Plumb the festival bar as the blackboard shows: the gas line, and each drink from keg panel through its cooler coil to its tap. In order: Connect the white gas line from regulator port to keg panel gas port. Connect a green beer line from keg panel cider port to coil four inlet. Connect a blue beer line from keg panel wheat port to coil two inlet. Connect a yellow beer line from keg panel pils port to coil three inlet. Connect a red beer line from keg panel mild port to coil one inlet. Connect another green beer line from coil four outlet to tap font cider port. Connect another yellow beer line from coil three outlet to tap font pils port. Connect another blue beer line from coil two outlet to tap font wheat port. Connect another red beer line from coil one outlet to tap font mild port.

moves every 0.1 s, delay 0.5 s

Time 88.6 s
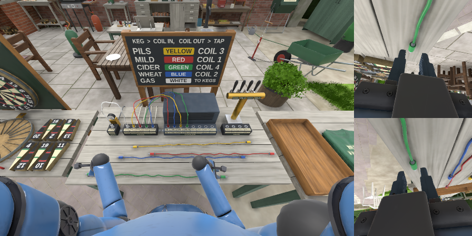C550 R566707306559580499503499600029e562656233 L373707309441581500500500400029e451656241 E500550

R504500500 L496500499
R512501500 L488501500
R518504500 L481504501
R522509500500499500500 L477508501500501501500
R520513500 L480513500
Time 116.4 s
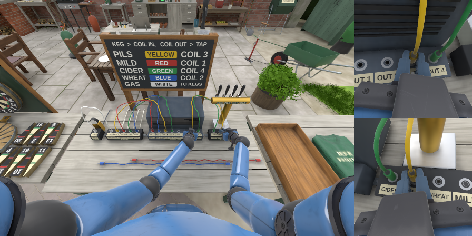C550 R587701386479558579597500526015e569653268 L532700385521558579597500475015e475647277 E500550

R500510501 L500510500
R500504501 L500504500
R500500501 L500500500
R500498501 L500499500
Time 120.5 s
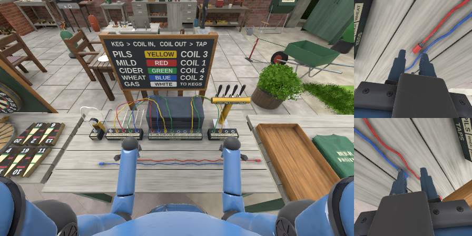C550 R582698334523596517538475589029e558656246 L429699333478596516539524411029e450656245 E500550

R498508494490490487500 L456508494490510514500
R498509495491491488500 L464509495490509514500
R499509497492492490500 L472509497491508512500
R500509498494493492500 L481509499494507509500
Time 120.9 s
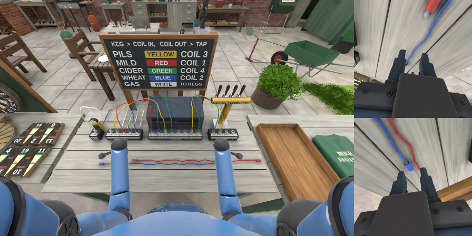C550 R580701329540591507520484597029e558656245 L405701328461592506521516404029e448656248 E500550

R501510499496495495500 L489509499496505507500
R501508499498498497500 L495508499
L499504500499501501500
hold
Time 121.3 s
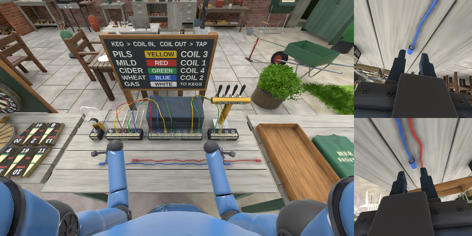C550 R579705327556583501504496600029e557656247 L389705326445584500506504400029e447656250 E500550

hold
R510500500500500500477 L495500500
R520500501 L490500500
R528501501 L487501500
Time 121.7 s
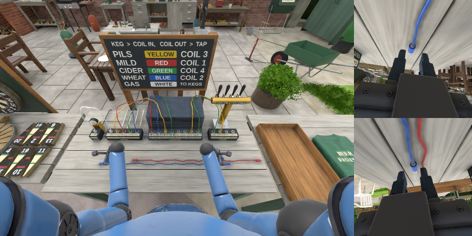C550 R579708326560580501499499600029e557656247 L386708326440580499501500400029e447656251 E500550

R533503500499500500500 L485503500
R534506500 L484506501501500501500
R533508501 L485509501
R526511501 L488512500
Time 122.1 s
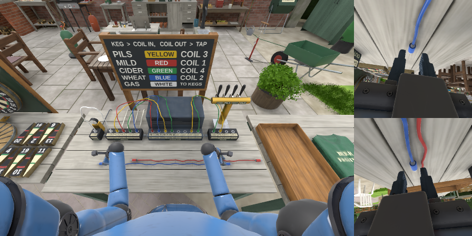C550 R584708327560580501499499600029e557656247 L384708326440580499501499400029e447656252 E500550

R518515500 L492515500
R510514500 L496514500500501500500
R504511500 L498511500
R500507500 L499507500
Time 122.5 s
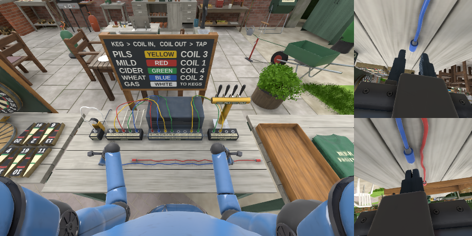C550 R598711327560580500499501600001e558656248 L377711326439580500501500400029e445656254 E500550

R499503500500501500524 L500503500
hold
R500500500
hold
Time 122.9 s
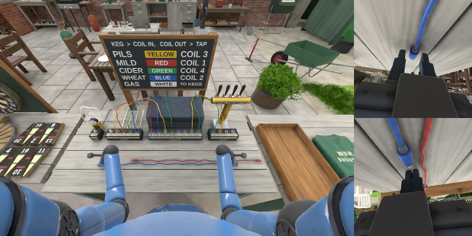C550 R604717327560580500499501600001e559656249 L375717326439580500500500400029e444655255 E500550

hold
hold
R498500500
R490500500
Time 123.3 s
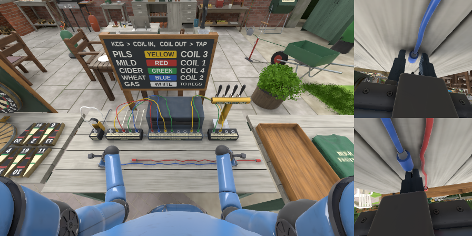C550 R603718327560580500500501600007e559656249 L375718326439580500500500400029e444655255 E500550

R482500499
R477500499
R476500500
R482500500
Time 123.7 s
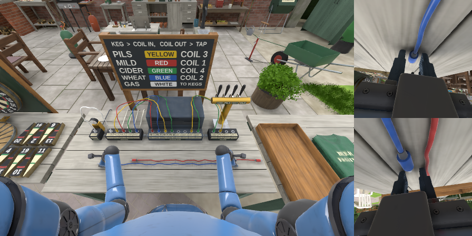C550 R603718327560580500500500600025e559656249 L375718326439580500500500400029e444655255 E500550

R488500500 L500500500
R493500500
hold
hold
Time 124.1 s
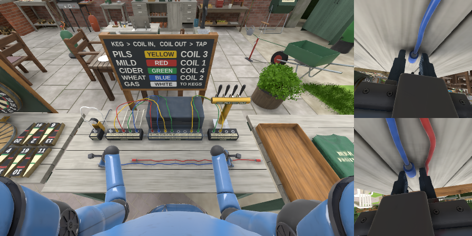C550 R594718327560580500500500600025e558656249 L375718326439580500500500400029e444655255 E500550

R500500500500499500475 L500500500500500500471
hold
hold
hold
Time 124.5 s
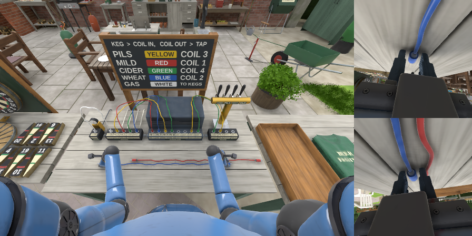C550 R590718327560580499500501600025e557656249 L375718326439580500500500400029e444655255 E500550

hold
hold
hold
hold
R499491500502502502500 L501490500502498498500
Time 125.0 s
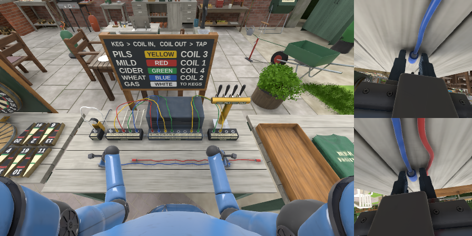C550 R590718327560580500499501600021e558656249 L375718326439580500500500400016e444655255 E500550

R498481501504504505500 L503481501504496495500
R497477502506507509500 L506477501506493491500
R496475502509509512500 L508475502508491488500
R494475503510510513500 L510474504510490487500
R493475504509510513500 L512475505510490487500
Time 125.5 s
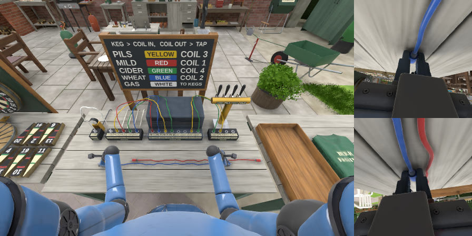C550 R590717327560580500500500600015e558656248 L375717326440580500500500400015e444655255 E500550

R493476506509510512500 L514476505510490487500
R493476506510510512500 L514476506510490487500
R492476506510510513500 L516476506509490487500
R492476506510510513500 L517476506509491487500
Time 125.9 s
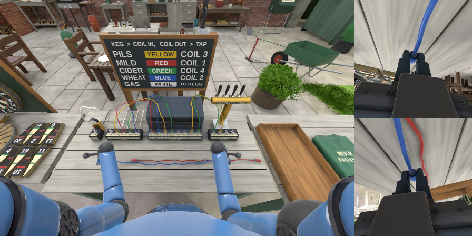C550 R589707328547588504512489599015e558656246 L377707327452588503512511401015e443655255 E500550

R492476507510510513500 L518476507510491487500
R491476507509509513500 L519476507510490487500
R490475508510509513500 L520476507510490487500
R490475508510510513500 L521475508510490487500
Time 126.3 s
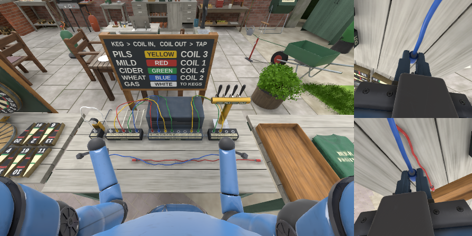C550 R585696330531595511530479593015e558656246 L384696330469594512531522407015e442655255 E500550

R490475508510510513500 L522475509510490487500
R490474509510510513500 L524474509510490487500
R490474509509510513500 L525473509509491486500
R488473510509509513500 L526473509510491486500
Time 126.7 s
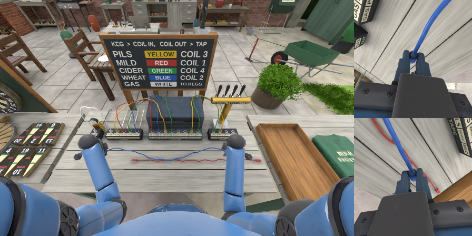C550 R581685334514596522548474584015e559656247 L392685333485596523549527417015e441655256 E500550

R488472510510509513500 L528472510510490487500
R487471510510510513500 L530471510510490487500
R486470510510510513500 L532470510510491487500
R486468511510510513500 L535469511510491487500
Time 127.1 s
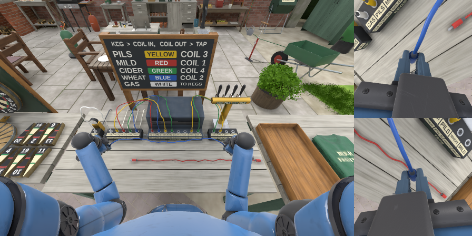C550 R577674337499593536565473571015e559656248 L402674337499593536566528430015e441655256 E500550

R485467512510510513500 L538467512510490487500
R483466513510509512500 L541465513510491487500
R483465514509508511500 L543465513509492488500
R483466513508507510500 L543466513508492489500
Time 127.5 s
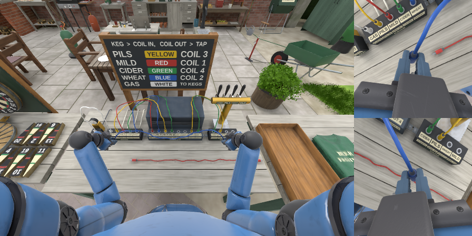C550 R571661342488586550580478556015e560656249 L415661341510586551581523445015e443655254 E500550

R483468513507506509500 L543468513507494491500
R483469514506506508500 L544469514506495492500
R482470514505505506500 L545470514505496494500
R482471515504503505500 L545471515504496495500
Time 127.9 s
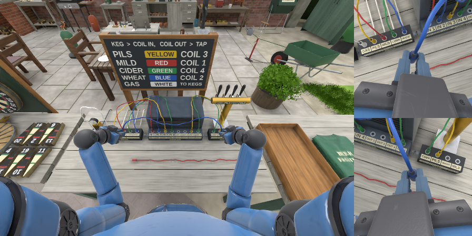C550 R564646347481574564590487541015e560656253 L432646347517574565591513460015e445656254 E500550

R483473518503502504500 L545473518503497496500
R484478521502502503500 L543478521502499497500
R487491529 L533491529502499498500
R491506535501501501500 L521506535
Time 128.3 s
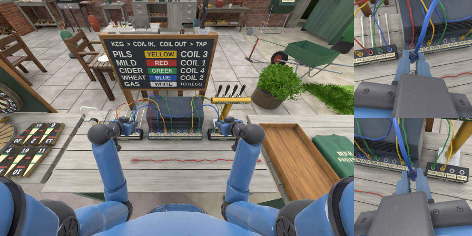C550 R556632353479565573595496531015e560655261 L452632353519565573595505470015e448655260 E500550

R496527529 L510527529501500499500
R499545518501500500500 L502545518
R500553509 L498553509
R501554504 L498554504
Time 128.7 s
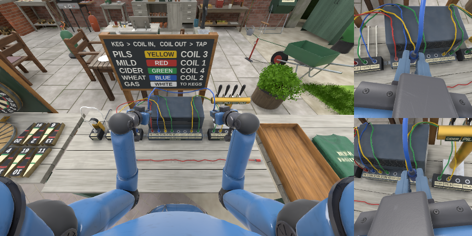C550 R549622362479561576596500527015e559651273 L471622362520561577597501474015e454651273 E500550

R502555502 L499555503
R504556502 L500557503
R507556502 L504556502
R512554501 L509554501
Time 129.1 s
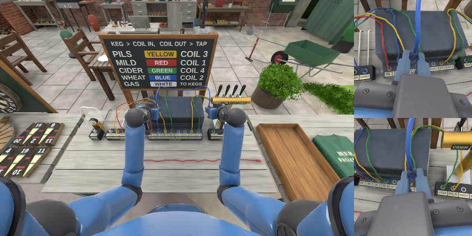C550 R547636373478560577596501527015e558653266 L476636373520561577597500475015e454653266 E500550

R524545499 L519546500
R536535499 L529536499
R547523499 L538523498
R553513500 L544512500
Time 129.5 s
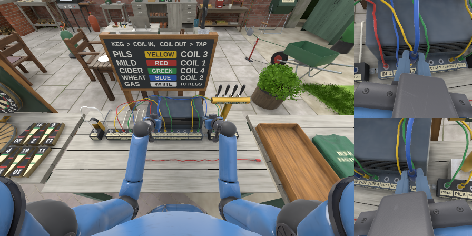C550 R548660376478560577596500527015e558656256 L476660375520560577597500475015e452655256 E500550

R555506502 L546506502
R554504505 L546504505
R552505511 L544505511
R548509516 L540509516
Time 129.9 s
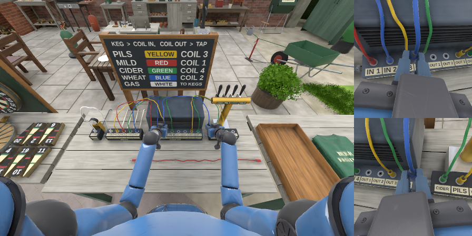C550 R560679376478560577596500527015e560656253 L486679375520560577597500475015e454656254 E500550

R536519516 L530519516
R523527514 L519527513
R511526508 L508526508
R503519502 L501519503
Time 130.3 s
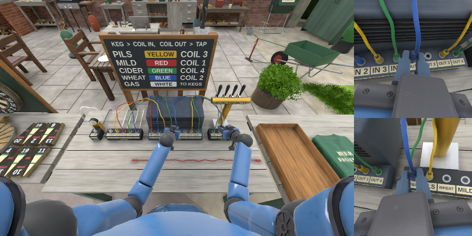C550 R584682377478560577596500527015e566654261 L506682377520560577597500475015e460654262 E500550

R499509500 L498510499
R499502499
L500500499
hold
